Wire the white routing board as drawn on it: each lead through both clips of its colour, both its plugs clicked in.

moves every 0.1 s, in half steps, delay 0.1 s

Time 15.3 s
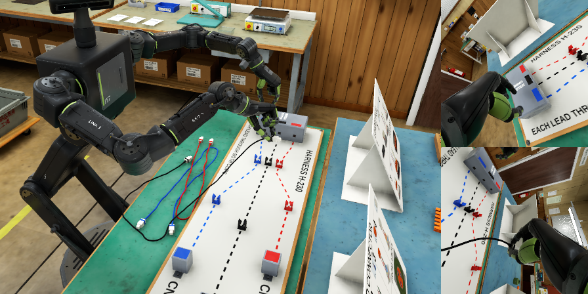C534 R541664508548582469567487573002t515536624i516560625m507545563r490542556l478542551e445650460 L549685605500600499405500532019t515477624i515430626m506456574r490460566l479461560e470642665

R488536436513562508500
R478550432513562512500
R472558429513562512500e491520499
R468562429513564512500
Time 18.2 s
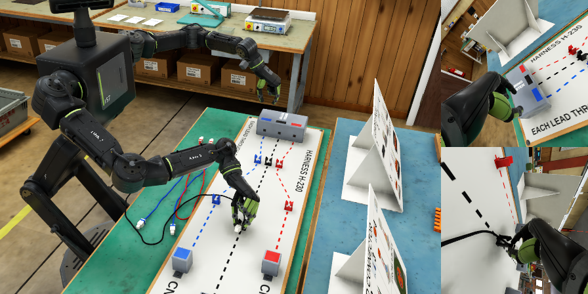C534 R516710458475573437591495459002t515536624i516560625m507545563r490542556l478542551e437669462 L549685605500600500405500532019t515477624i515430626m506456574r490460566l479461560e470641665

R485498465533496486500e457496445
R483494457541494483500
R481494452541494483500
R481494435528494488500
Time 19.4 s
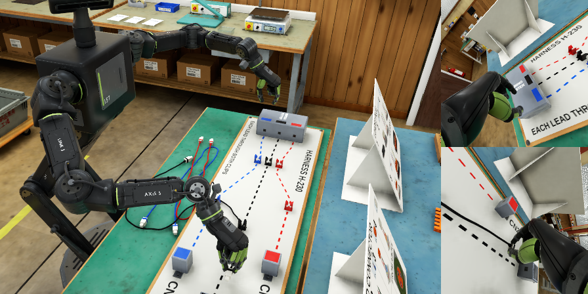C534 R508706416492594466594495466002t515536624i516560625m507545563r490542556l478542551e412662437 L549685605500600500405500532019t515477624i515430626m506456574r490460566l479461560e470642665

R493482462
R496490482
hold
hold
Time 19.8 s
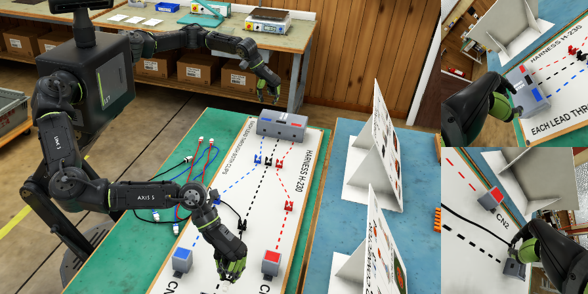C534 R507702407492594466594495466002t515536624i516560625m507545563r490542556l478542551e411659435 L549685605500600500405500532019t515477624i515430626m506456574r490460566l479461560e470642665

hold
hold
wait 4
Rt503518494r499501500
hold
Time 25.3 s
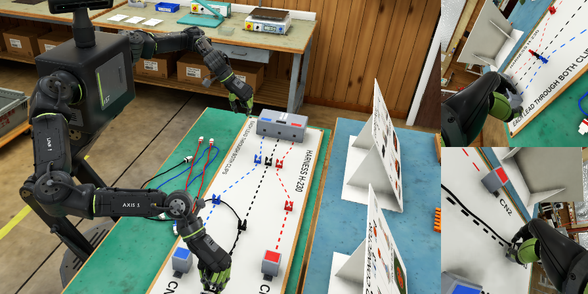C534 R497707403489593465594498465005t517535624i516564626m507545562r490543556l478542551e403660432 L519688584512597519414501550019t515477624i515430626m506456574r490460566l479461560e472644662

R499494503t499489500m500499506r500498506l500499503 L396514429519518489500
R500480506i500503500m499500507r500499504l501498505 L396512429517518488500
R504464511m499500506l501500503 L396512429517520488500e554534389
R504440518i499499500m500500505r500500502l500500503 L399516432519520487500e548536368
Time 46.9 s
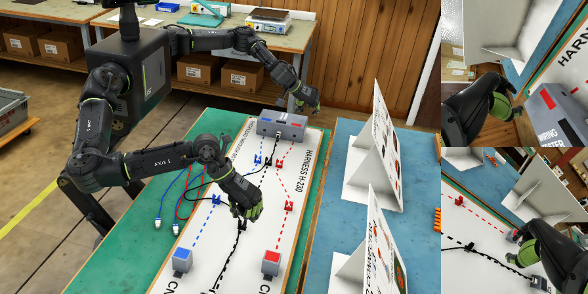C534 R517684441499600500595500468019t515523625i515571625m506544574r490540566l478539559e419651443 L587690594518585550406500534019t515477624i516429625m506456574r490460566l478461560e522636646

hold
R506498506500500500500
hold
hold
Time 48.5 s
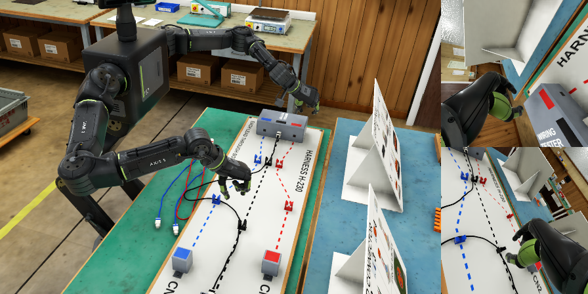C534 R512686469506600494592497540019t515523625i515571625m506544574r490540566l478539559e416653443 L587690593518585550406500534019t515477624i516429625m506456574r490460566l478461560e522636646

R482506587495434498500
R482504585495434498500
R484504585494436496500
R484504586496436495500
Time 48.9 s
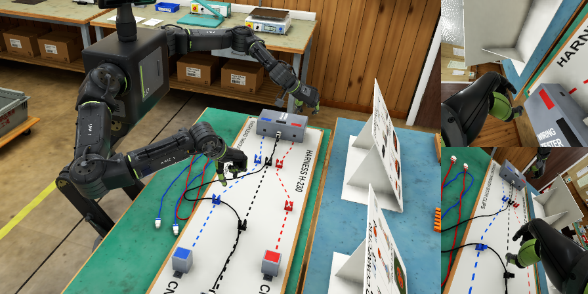C534 R508688490512599494556498583019t515523625i515571625m506544574r490540566l478539559e424658446 L587690593518585550406500534019t515477624i516429625m506456574r490460566l478461560e522636646

R482504585497434497500
R483504583499434496500e559516523
R484506585501436496500e561516527
R484506585502436495500
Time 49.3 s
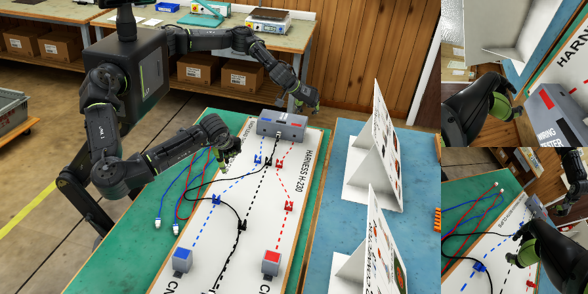C534 R505689507516599498515499599019t515523625i515571625m506544574r490540566l478539559e433661450 L587690594518585550406500534019t515477624i516429625m506456574r490460566l478461560e522636646

R483504583505436496500
R483504583505436496500
R485504582504436494500
R485506582504436494500
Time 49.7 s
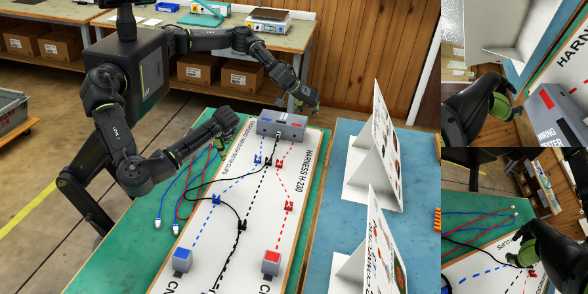C534 R502691525518598510466497594019t515523625i515571625m506544574r490540566l478539559e447665458 L587690594518585550406500534019t515477624i516429625m506456574r490460566l478461560e522636646

R483506583505436496500
R485504582505436496500
R485504582504436494500
R484506580504434494500
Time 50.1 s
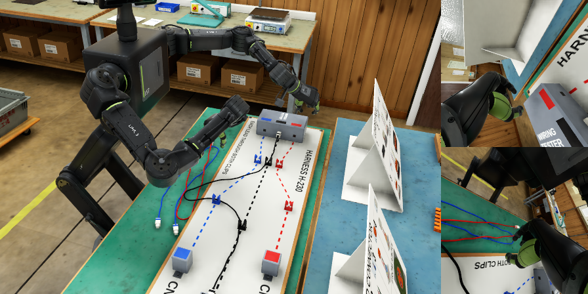C534 R499692544514597521425497566019t515523625i515571625m506544574r490540566l478539559e462668472 L587690594518585550406500534019t515477624i516429625m506456574r490460566l478461560e522636646

R486508573504436494500e560480572
R488512568504440494500e558456560
R488518562503454497500e549452553
R489524557503470497500e534468547
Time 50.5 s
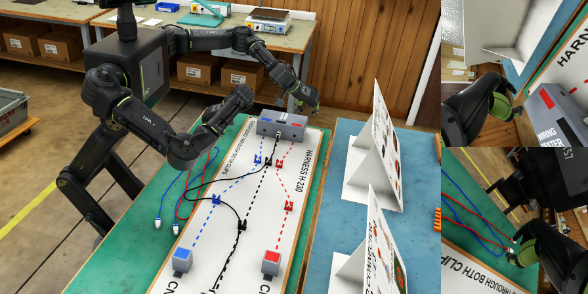C534 R496695561506595529403499523019t515523625i515571625m506544574r490540566l478539559e476664487 L587690594518585550406500534019t515477624i516429625m506456574r490460566l478461560e522636646

R488538555e520494544
R487550552
R490546538500500500500
R494532524
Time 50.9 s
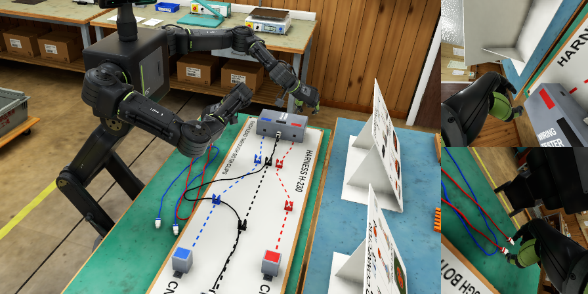C534 R494703574503595531400500509019t515523625i515571625m506544574r490540566l478539559e481661497 L587690594518585550406500534019t515477624i516429625m506456574r490460566l478461560e522636646

R496514512
hold
hold
hold
hold
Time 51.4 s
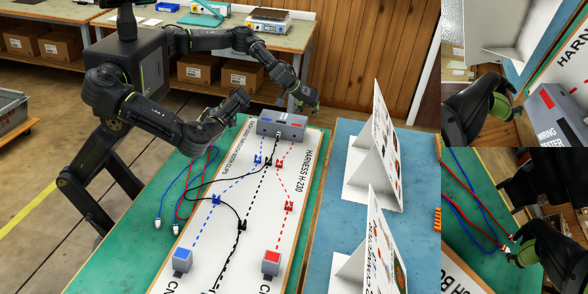C534 R493708578503595531400500509019t515523625i515571625m506544574r490540566l478539559e481664501 L587690594518585550406500534019t515477624i516429625m506456574r490460566l478461560e522636646

hold
hold
R497498497
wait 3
R499508498t500504499i500498500
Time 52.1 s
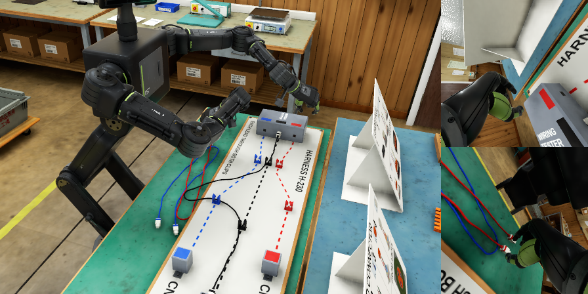C534 R493708577503595531400500509019t515523625i515571625m506544574r490540566l478539559e481664500 L587690594518585550406500534019t515477624i516429625m506456574r490460566l478461560e522636646

R499518498t501509498i501493499m500500499r500500499l501501499
R498524501t500503500i500498500m500500501r501500500l501500500
R500524500t501507499i501493499m500500498r500500498l500500499
R500522500t499501501i499497501m500500501r500500501l500500501
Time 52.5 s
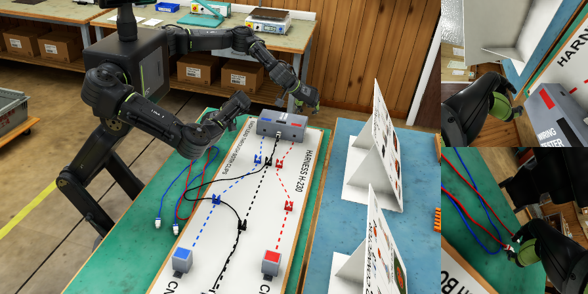C534 R493713578502595531400500509010t516529624i516566625m506543573r490540565l479539559e480666501 L587690594518585550406500534019t515477624i516429625m506456574r490460566l478461560e522636646

R500518500t500502500
Rt499502501i500497501
R497502499t500504500i501494500
Rt500504500i501493499
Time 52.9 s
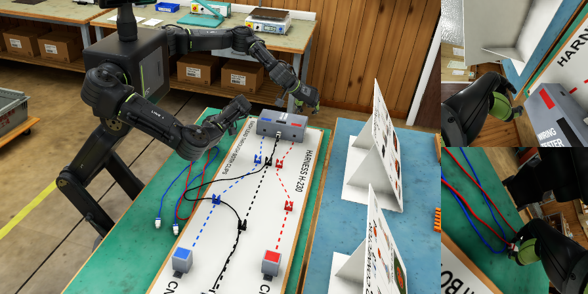C534 R494716578502595531400500509006t515532624i515562626m506543574r490540566l479539560e479667502 L587690594518585550406500534019t515477624i516429625m506456574r490460566l478461560e522636646

R497496499i500498499
R497482499t500507498i501492498m500500499r500500499l500500499
R499466496501502497500t501514495i502486495m500500497r500500497l500500497
R500454487501512497500t502519493i504480493l501500497
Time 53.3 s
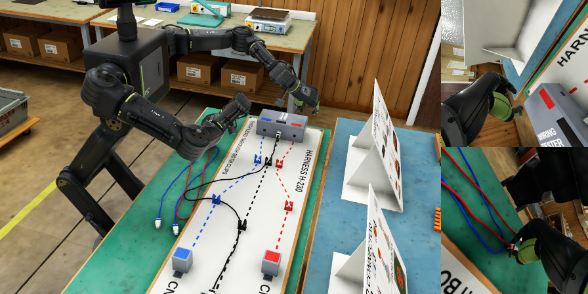C534 R494712577503595531400500510002t515534624i516559626m506544573r490540565l478539559e480666501 L587690594518585550406500534019t515477624i516429625m506456574r490460566l478461560e522636646

R501446472500524500500m500500497r500500497e496476455
R504444447501536502500m500500497r500500497l501501497
R510446426500546500500m500500497
R511454411500554500500t504518494i500481492m500500497r500500497l500500498
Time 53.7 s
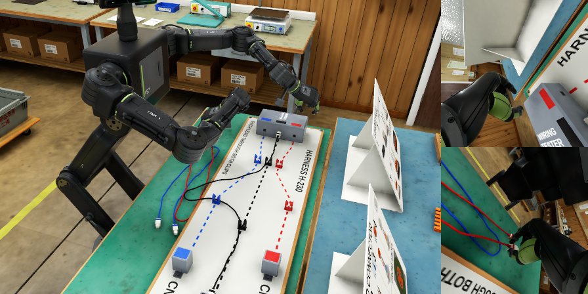C534 R496701567511595529406501535001t513535624i519558626m506544569r490540561l479540555e476662486 L587690594518585550406500534019t515477624i516429625m506456574r490460566l478461560e522636646

R513462406500558500500t505518494m500500497r500501497l500500498
R524466406500562500500
R537464414500564500500m500500497r500501498l500501498e441476424
R557462433501562496500e457472445
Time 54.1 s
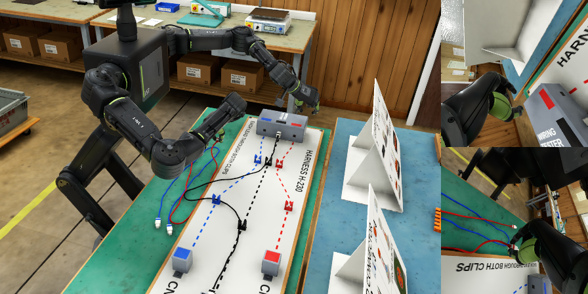C534 R501694549522595522428500570002t514535624i517558626m506544566r490541558l479540553e465660469 L587690594518585550406500534019t515477624i516429625m506456574r490460566l478461560e522636646

R572460453500562489500t505519493i502482492m500501497r500501498l500501498e479474471
R587460471500560487500e496478489
R596460484502558487500e514476503
R599460492502558487500t503519493i502482493r499501499l500501500
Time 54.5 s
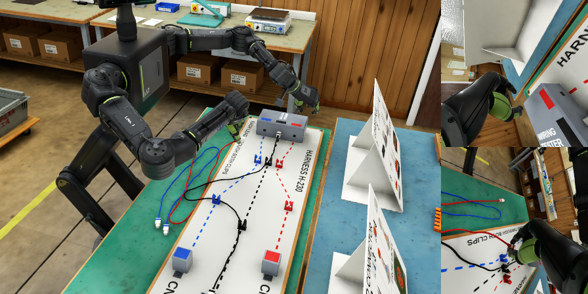C534 R519685539536593509468503595002t517534624i517558625m506545563r490542556l478541551e460654462 L587690594518585550406500534019t515477624i516429625m506456574r490460566l478461560e522636646

R599460492500558487500
R599458492502558487500
R599460492503558484500
R598460490506558481500
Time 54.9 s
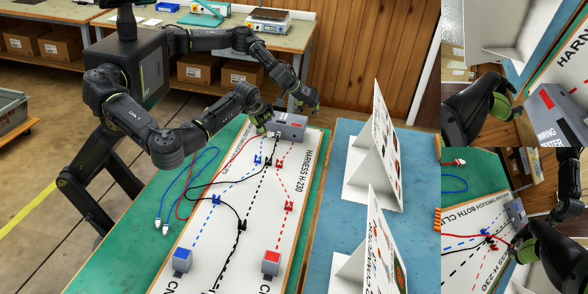C534 R542676536544589492513502599002t517534624i516559625m506545563r490542556l478542551e465648465 L587690594518585550406500534019t515477624i516429625m506456574r490460566l478461560e522636646

R598460490508556480500
R601460491508556480500
R599460492508558480500e542482553
R588470485508560480500e538486552
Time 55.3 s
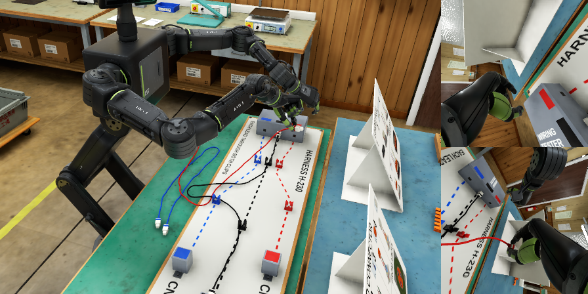C534 R564668533548584477553492584002t517534624i516559625m506545563r490542556l478542551e473645473 L587690594518585550406500534019t515477624i516429625m506456574r490460566l478461560e522636646

R574482475508560480500
R545504460510560492500
R519524446512560504500
R493546434514560510500
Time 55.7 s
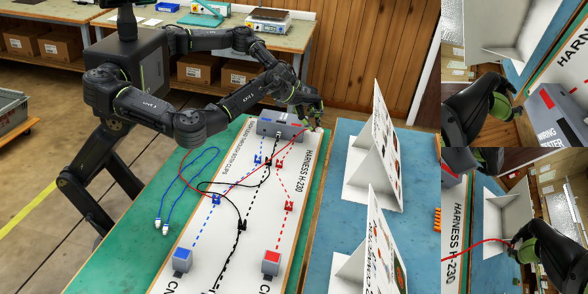C534 R578666525540584463584482551002t517534624i516559626m506545563r490542556l478542551e479643483 L587690594518585550406500534019t515477624i516429625m506456574r490460566l478461560e522636646

R474560427516560514500
R465566419514560514500
R465564419514558514500
R465564421516558515500t501518493r500501500e496518499
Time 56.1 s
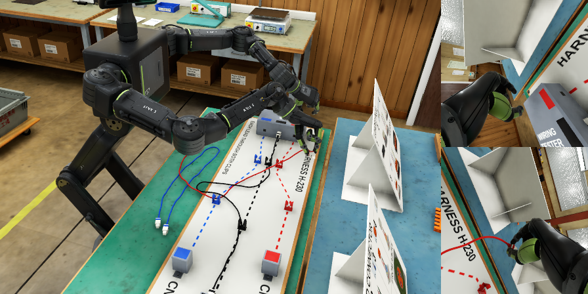C534 R572680508514591461599488507002t517534624i516559626m506545563r490542556l478542551e479649483 L587690594518585550406500534019t515477624i516429625m506456574r490460566l478461560e522636646

R466562423516556515500e498514501
R466558423510542511500
R462554424505526507500
R457546428501512504500
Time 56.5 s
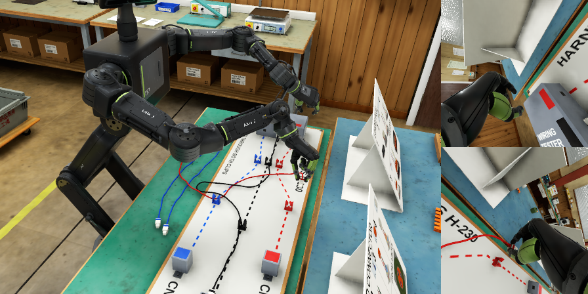C534 R565694491492595470595499470002t516535624i516559626m506545563r490543556l478542551e476654481 L587690594518585550406500534019t515477624i516429625m506456574r490460566l478461560e522636646

R456538437
R461526457
R467512478
R480504492
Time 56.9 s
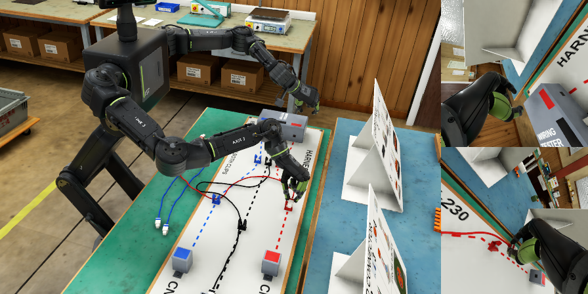C534 R556702480490595470595500467002t516535624i516559626m506545563r490543556l478542551e468659472 L587690594518585550406500534019t515477624i516429625m506456574r490460566l478461560e522636646

hold
hold
hold
hold
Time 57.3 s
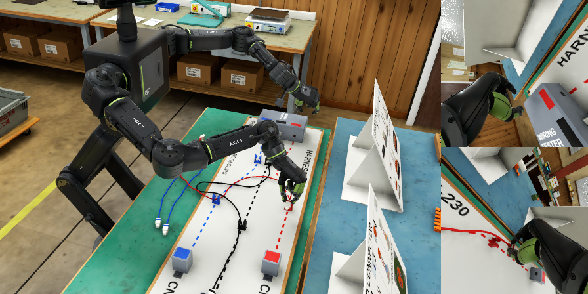C534 R555702479490595470595500467002t516535624i516559626m506545563r490543556l478542551e466660470 L587690594518585550406500534019t515477624i516429625m506456574r490460566l478461560e522636646

hold
hold
hold
R498496501
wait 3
R498502507484496504500
R500506511467494508500
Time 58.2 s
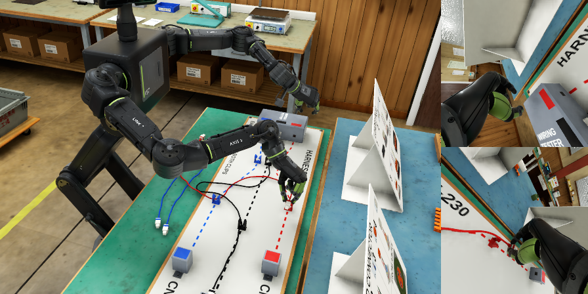C534 R555702479489593466595500469002t516535624i516559626m506545563r490543556l478542551e467660471 L587690594518585550406500534019t515477624i516429625m506456574r490460566l478461560e522636646

R502506512458492509500e531492533
R504508511457492509500e530492536
R501514508465494508500
R499520504477496506500
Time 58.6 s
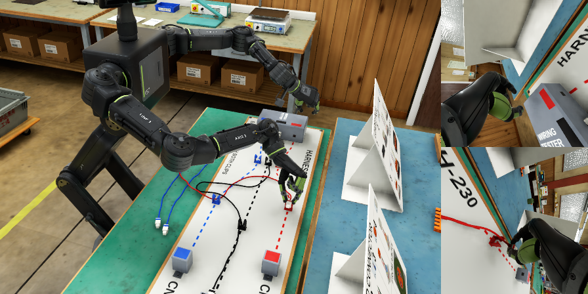C534 R555704481486580441596498474002t516535624i516559626m506545563r490543556l478542551e471658476 L587690594518585550406500534019t515477624i516429625m506456574r490460566l478461560e522636646

R497524499488498502500
R494526496
R491520488508500497500
R490512478518500496500
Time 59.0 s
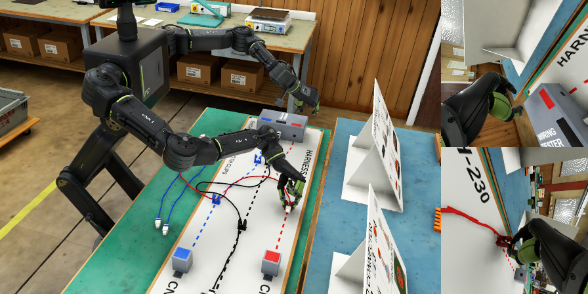C534 R555710480485576436597498475002t516535624i516559626m506545563r490543556l478542551e472661479 L587690594518585550406500534019t515477624i516429625m506456574r490460566l478461560e522636646

R489504470525500493500
R485500465533502490500
R483496459540504488500
R484494450542504487500
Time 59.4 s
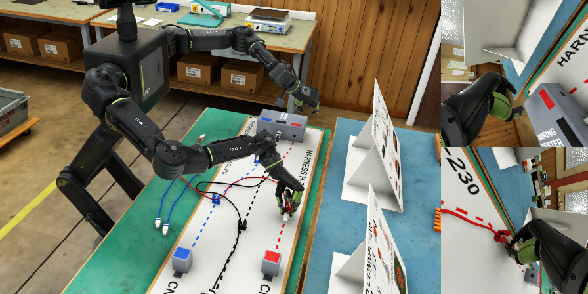C534 R553711474489588453596497473002t516535624i516559626m506545563r490543556l478542551e466662472 L587690594518585550406500534019t515477624i516429625m506456574r490460566l478461560e522636646

R485492435528502490500
R487492422513502495500e468486465
R489488415506504498500
R490480412 L498498501
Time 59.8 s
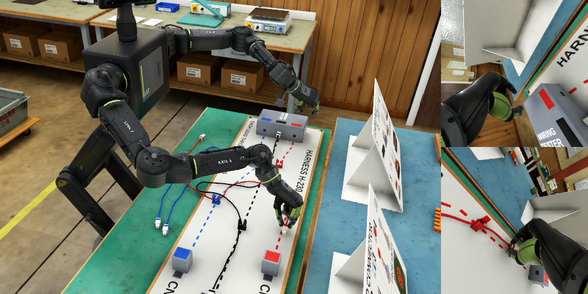C534 R551710459494595470596497471002t516535624i516559626m506545563r490543556l478542551e456661462 L587690594518585550406500534019t515477624i516429625m506456574r490460566l478461560e522636646

R490472419500502500500
R491466429
R494468449
R495476468
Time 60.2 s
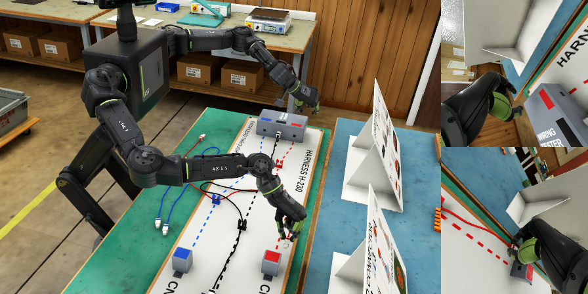C534 R549704443494595470595497469002t516535624i516559626m506545563r490543556l478542551e453657457 L587690593518585550406500534019t515477624i516429625m506456574r490460566l478461560e522636646

R496488484
hold
hold
R499496503
hold
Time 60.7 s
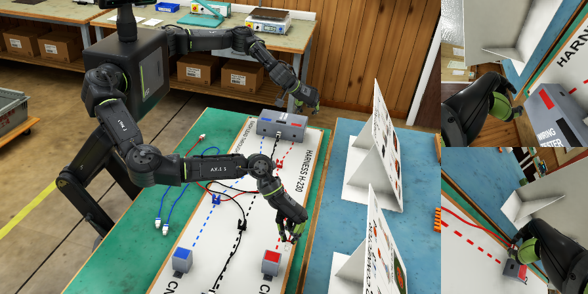C534 R549703439494595470595497469002t516535624i516559626m506545563r490543556l478542551e452656456 L587690593518585550406500534019t515477624i516429625m506456574r490460566l478461560e522636646

hold
hold
R488502502
R479508501
R470514500497500499500
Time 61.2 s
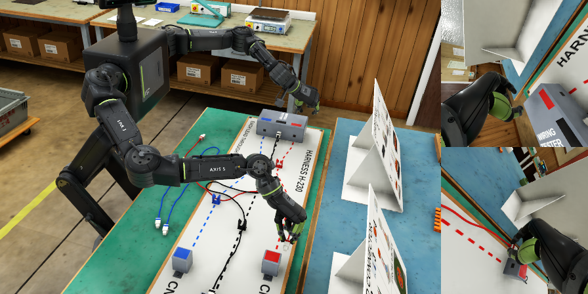C534 R548703440494595470595497469002t516535624i516559626m506545563r490543556l478542551e451656456 L587690594518585550406500534019t515477624i516429625m506456574r490460566l478461560e522636646

R467516501
R471514502
R479508501
R487502500
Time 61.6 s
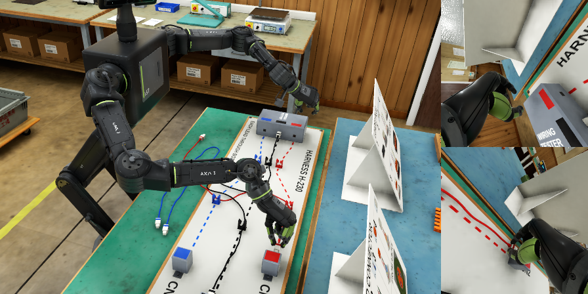C534 R542707439494595469595496470002t516535624i516559626m506545563r490543556l478542551e445658453 L587690593518585550406500534019t515477624i516429625m506456574r490460566l478461560e522636646

hold
hold
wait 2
R497498499499498498500
R499498496
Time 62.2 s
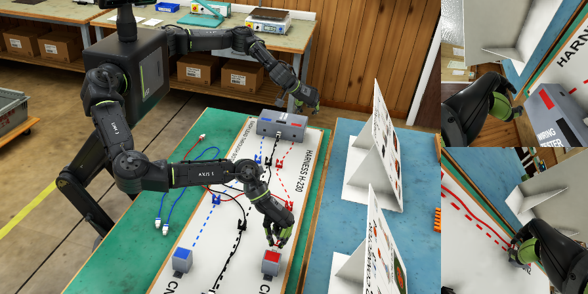C534 R541707439495595469595496470002t516535624i516559626m506545563r490543556l478542551e444658453 L587690593518585550406500534019t515477624i516429625m506456574r490460566l478461560e522636646

R496498495
R495498493
R495498491
R494498489e497492497
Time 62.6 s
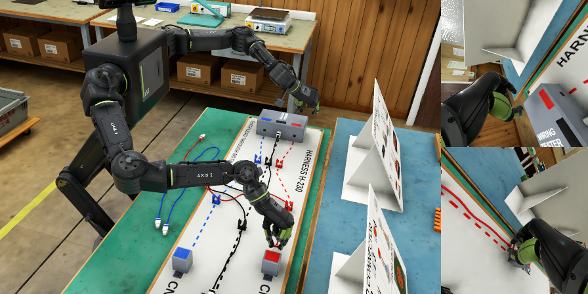C534 R541707438495595469595495470002t516535624i516559626m506545563r490543556l478542551e443658452 L587690593518585550406500534019t515477624i516429625m506456574r490460566l478461560e522636646

R491498488
R489500487498500501500
R490502489
hold
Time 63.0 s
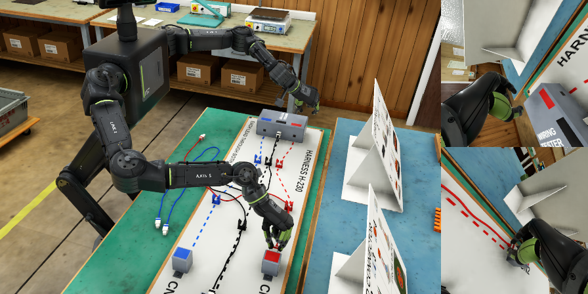C534 R540707437496595469596495471002t517535624i517559626m506545563r490543556l478542551e442657451 L587690594518585550406500534019t515477624i516429625m506456574r490460566l478461560e522636646

Rt499518494
hold
hold
R489500487t501527488i504472487
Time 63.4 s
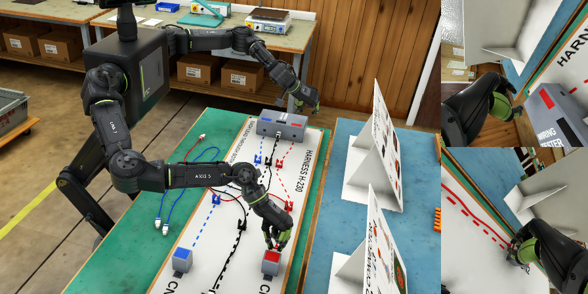C534 R540707437496595469596495471002t517535624i517559626m506545563r490543556l478542551e442657451 L587690594518585550406500534019t515477624i516429625m506456574r490460566l478461560e522636646

R487502481t502535483i506465481
R484502478t502535482i506465480
R483502476i506464480
R484504474
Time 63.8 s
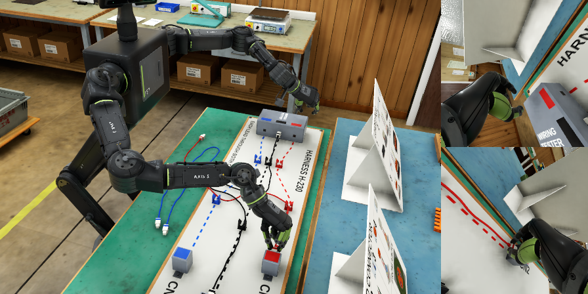C534 R539707436497595469596494472001t517536624i517559626m506545563r490543556l478542551e441657451 L587690594518585550406500534019t515477624i516429625m506456574r490460566l478461560e522636646

R486504473
hold
R487504481
R485504482
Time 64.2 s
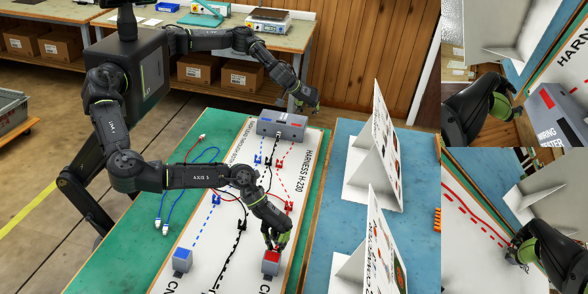C534 R539707435497595469596494472001t517537623i516559626m506545563r490543556l478542551e441657451 L587690594518585550406500534019t515477624i516429625m506456574r490460566l478461560e522636646

hold
hold
R493500492
R499496503
R501496508
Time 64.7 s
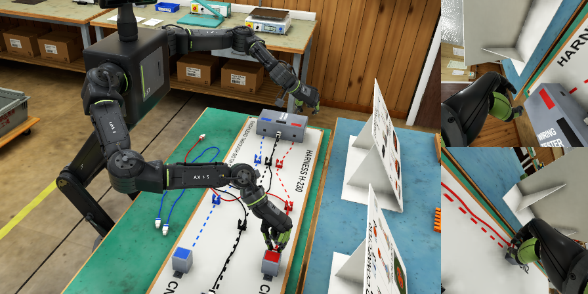C534 R539707435496595469596495471001t517536623i516559626m506545563r490543556l478542551e441657451 L587690594518585550406500534019t515477624i516429625m506456574r490460566l478461560e522636646

R499496509t501526489i505471486
R498496507t501509497i502489497
Rt501499500i500501500
R497496503t502497500i500503500
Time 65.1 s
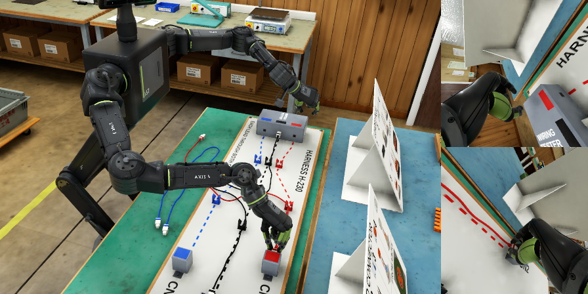C534 R539707436495595468595495470003t515535624i516561626m506545563r490543556l478542551e442657451 L587690593518585550406500534019t515477624i516429625m506456574r490460566l478461560e522636646

Rt501496500i499504500
Rt500488500i499510499m500499505r500498503l501498503
R499494503t499490500m500499504r500499503l500499503
R500484506i500505499m500499507r500498506l500499504
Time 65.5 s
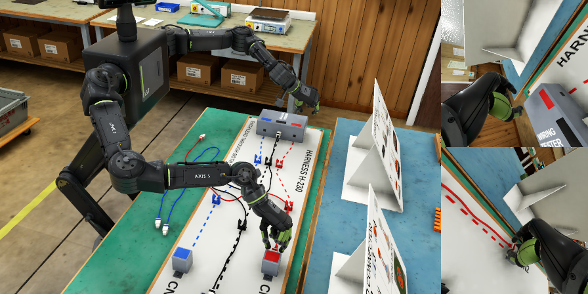C534 R539707436495595468595495471014t516527624i515568626m506544566r490542558l478541553e442657451 L587690594518585550406500534019t515477624i516429625m506456574r490460566l478461560e522636646

R503472509m500500506r500499504l500499502
R505456513i500499500m500500506l500500502
R504442518m500500502r500500502l500500502
R504438516m500500502r500500502
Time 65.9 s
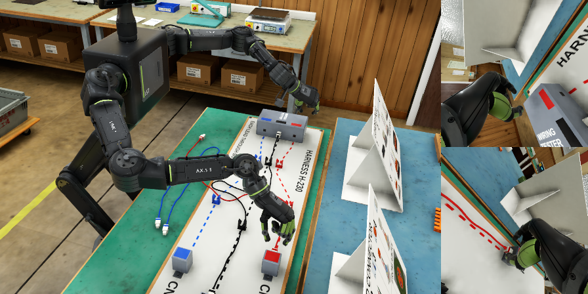C534 R540700438495595468595495471019t516523624i515571625m506543573r490541562l478540556e443655451 L587690593518585550406500534019t515477624i516429625m506456574r490460566l478461560e522636646

R502440510r500500502l501500502
R500454506r500500502
R499470504
R499484504l500499501
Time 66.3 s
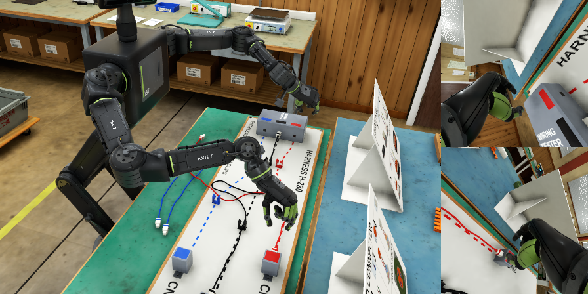C534 R541689440495595468595495471019t516523624i515571625m506543574r490541565l478540558e444651451 L587690594518585550406500534019t515477624i516429625m506456574r490460566l478461560e522636646

Rr500500501
hold
hold
Rl501500501 B497498500
B489492500
